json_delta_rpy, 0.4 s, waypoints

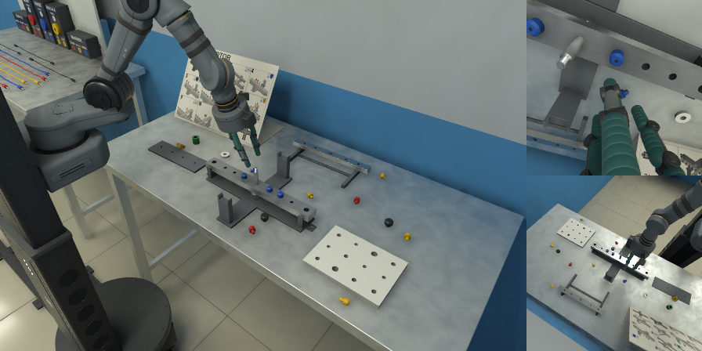R 443 -348 106, 28 -8 -96, -85 45 -28, 44. Base. Camera -277 -1012 777, 61 51 -61, 64 -77 -1

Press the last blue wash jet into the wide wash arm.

{"arm": {"position": {"x": 70.1, "y": 20.1, "z": -58.7}, "rotation": {"roll": 7.6, "pitch": 21.0, "yaw": -9.8}}}
